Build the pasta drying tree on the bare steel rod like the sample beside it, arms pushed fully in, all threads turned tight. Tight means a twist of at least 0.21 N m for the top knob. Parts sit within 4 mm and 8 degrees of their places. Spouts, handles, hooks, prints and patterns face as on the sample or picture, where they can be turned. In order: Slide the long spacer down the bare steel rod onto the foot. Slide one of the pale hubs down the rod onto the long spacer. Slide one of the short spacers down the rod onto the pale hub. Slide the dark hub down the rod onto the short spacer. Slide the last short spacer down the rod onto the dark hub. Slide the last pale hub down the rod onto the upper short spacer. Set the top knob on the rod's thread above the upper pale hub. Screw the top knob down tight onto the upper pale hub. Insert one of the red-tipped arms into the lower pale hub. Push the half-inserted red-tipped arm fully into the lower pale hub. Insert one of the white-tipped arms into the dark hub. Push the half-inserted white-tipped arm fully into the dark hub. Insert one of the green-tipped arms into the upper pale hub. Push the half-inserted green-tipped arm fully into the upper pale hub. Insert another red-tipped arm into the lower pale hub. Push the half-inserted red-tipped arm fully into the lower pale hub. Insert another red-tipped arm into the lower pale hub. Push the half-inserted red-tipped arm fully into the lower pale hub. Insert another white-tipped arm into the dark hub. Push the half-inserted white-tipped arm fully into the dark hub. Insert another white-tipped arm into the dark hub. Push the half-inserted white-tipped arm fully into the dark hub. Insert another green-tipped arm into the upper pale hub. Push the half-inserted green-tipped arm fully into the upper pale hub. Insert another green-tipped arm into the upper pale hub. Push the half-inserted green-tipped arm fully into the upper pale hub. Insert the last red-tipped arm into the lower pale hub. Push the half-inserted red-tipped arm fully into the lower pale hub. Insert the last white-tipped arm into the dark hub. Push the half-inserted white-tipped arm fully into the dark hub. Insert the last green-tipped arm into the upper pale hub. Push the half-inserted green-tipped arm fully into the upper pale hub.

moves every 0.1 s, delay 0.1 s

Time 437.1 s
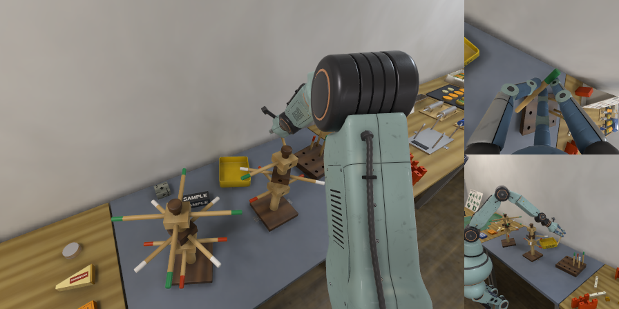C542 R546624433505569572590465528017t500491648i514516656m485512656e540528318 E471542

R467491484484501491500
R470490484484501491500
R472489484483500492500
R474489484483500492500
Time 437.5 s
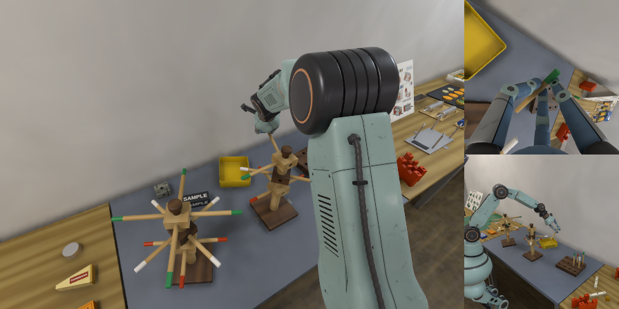C542 R533620426517582554585460535017t500491648i514516656m485512656e532527316 E471542

R477488482483500492500
R481488481483500491500
R485487479483500491500
R488487478484500492500
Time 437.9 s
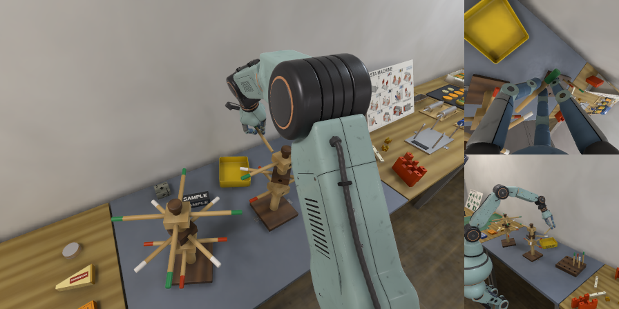C542 R523615418528590533580459545017t500491648i514516656m485512656e526530317 E471542

R491487477485499493500
R495489477486499493500
R501492478490500495500
R506496481494501497500
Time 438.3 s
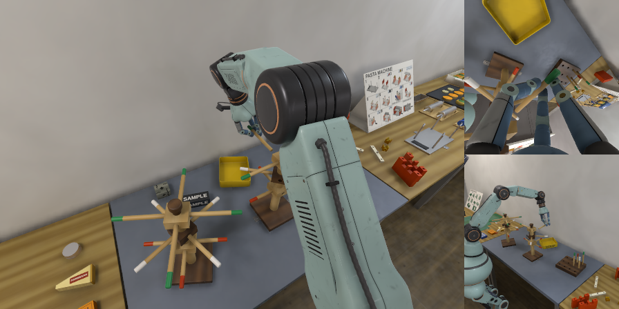C542 R519610407537592513575462555017t500491648i514516656m485512656e522532318 E471542

R506498486
R504499492499500500500
R502500496499500500500
hold
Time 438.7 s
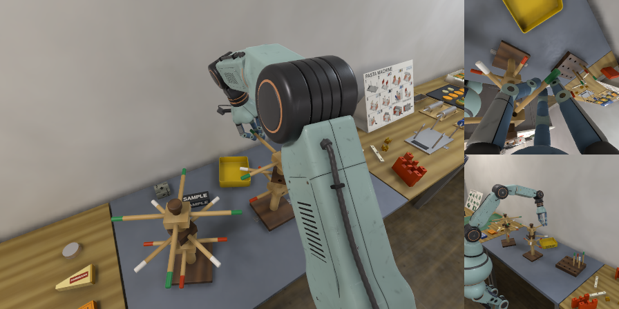C542 R521608401540591508574463556017t500491648i514516656m485512656e522530316 E471542

hold
hold
R501499499
R502499498
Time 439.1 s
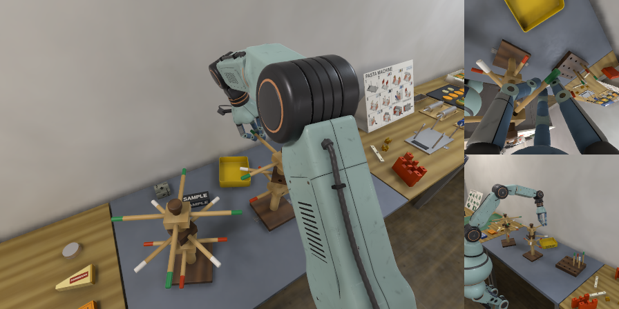C542 R521608400540591507574463557017t500491648i514516656m485512656e522530316 E471542

R503499497499501500500
R503499497
R503500497
R504500497500500499500
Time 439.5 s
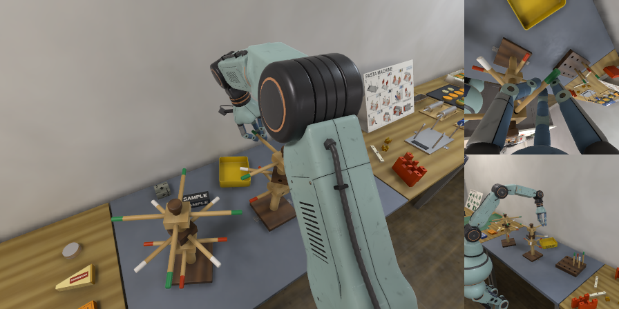C542 R522608399540592506574464556017t500491648i514516656m485512656e523529315 E471542

R504500496
R503499496
R504499497
R505498497
